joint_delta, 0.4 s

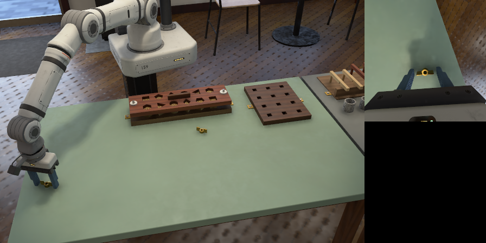R joints 45 72 51 0 57 -11, 575 -509 794, 0 0 -100, -56 -83 0, 56. Torso joints 531. Base. Camera 1476 -357 1642, -74 27 -62, 37 93 -4

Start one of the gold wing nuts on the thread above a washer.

R500502498500500500475 B500500500
